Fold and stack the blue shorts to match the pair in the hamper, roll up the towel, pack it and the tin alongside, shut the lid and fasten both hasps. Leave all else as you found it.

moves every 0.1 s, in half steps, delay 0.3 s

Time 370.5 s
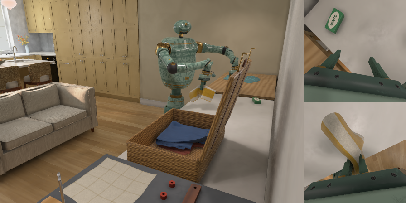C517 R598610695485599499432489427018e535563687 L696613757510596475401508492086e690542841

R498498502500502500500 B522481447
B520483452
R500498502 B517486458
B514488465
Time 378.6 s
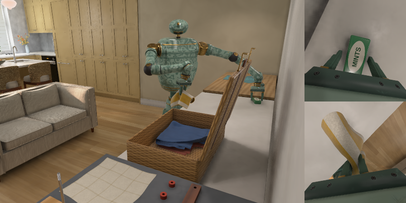C517 R554610662486599505411489455018e491562676 L736647735494597475402500520077e689552780

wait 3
L498480500
L496462501
L494452501500502500500
L490450500
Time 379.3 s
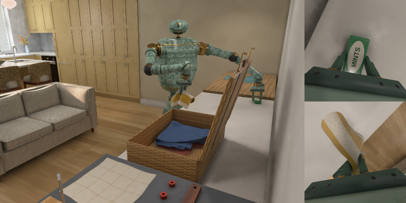C517 R554610662486599505411489455018e491562676 L736647734494597475402499520054e689552780

L488450500500500500500
L484452498500498500500
L477456495498494500500
L469458493498488500500
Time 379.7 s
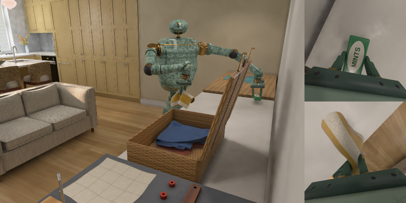C517 R554610662486599505411489455018e491562676 L734637734495597475402500521054e691545785

L458460488500484500500
L449460484500484502500
L438462479500484502500
L430462476500484502500
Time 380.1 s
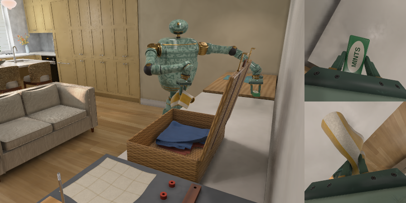C517 R554610662486599505411489455018e491562676 L729628733497597474401501515054e691538793

L423466473500484502500
L421472472500482502500
L421478472500482500500
L421482472500482500500
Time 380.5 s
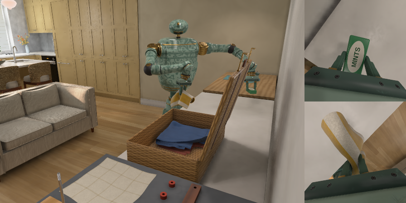C517 R554610662486599505411489455018e491562676 L716621728500597474400500503054e689534800

L423486473498482502500
L425490475498482502500
L425492475500482502500
L425492473500482500500
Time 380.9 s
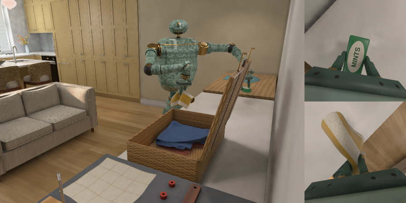C517 R554610662486599505411489455018e491562676 L699616722503597475401501489054e689532802

L425492473500484500500
L427492475500484502500
L427494475500484502500
L427494473500484500500
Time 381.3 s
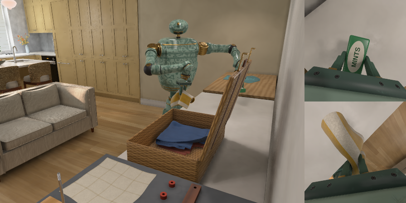C517 R554610662486599505411489455018e491562676 L684615716507597475403501477054e690534798

L427494475500484500500e501520443
L429494474500484500500e501516439
L431496474500484502500
L434496476500484502500
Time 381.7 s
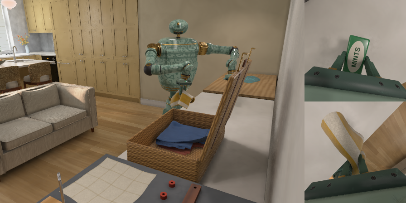C517 R554610662486599505411489455018e491562676 L669613711509597476406500465054e691539789

L436496478500486500500
L436496478500486500500
L440498479500488500500
L444498480500488500500
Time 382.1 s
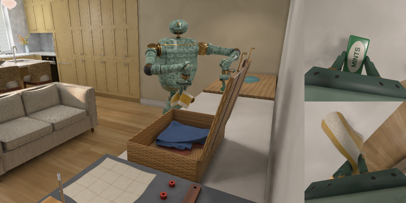C517 R554610662486599505411489455018e491563676 L655613705511597477411500455054e691542776

L449498482500488500500
L453498481498490500500
L457498482498492500500
L464498487500492500500
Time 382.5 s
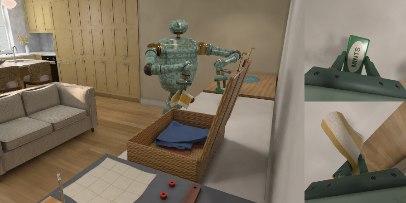C517 R554610662486599505411489455018e491563676 L642612700514597479415500447054e688547762

L477498493
hold
hold
hold
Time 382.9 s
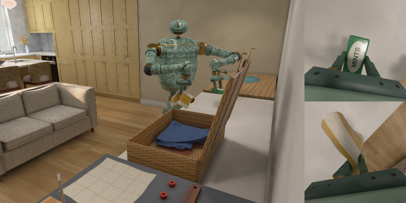C517 R554610662486599505411489455018e491563676 L634612697515597479419500441054e684549752

hold
hold
hold
hold
hold
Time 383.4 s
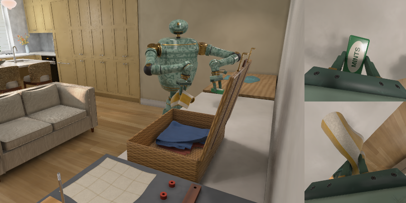C517 R554610662486599505411489455018e491563676 L634612697515597479419500441054e683549751

R500490500e497480496 L500490500e500488500
R500476502e497454494 L500476500e498478502
R500460500e495432497 L498460502e497466507
R498450502e498424498 L498450502e495460509
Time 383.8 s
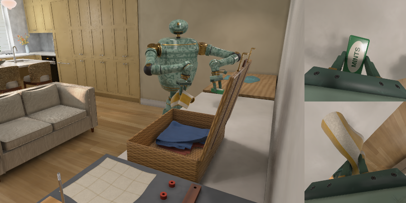C517 R554610662486599505411489455018e491563676 L634612697515597479419500441054e683549751

R498440502e498422498 L500442502e497452509
R500446500e498432500 L500448500e497454507
R500458500e501446504 L500456500e497460505
R500458500e501448504 L498458500e497460505
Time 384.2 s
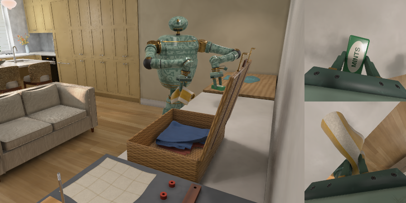C517 R554601662486599505411489455018e491550675 L634603697515597479419500441054e683542752

R500460500e501450504 L498460502e497462507
R500458500e501448504 L500458502e497460507
R498460502e501450504 L500458500e497462505
R500460502e501450504 L500460500e497462505
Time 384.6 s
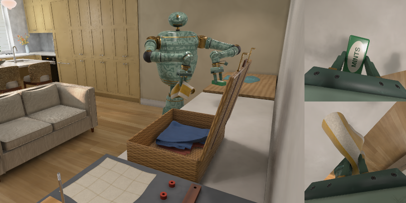C517 R554591662486599505411489455018e491537675 L634594697515597479419500441054e682533753

R500470500e501456506 L498470502e495468505
Re503472504
L500496500
hold
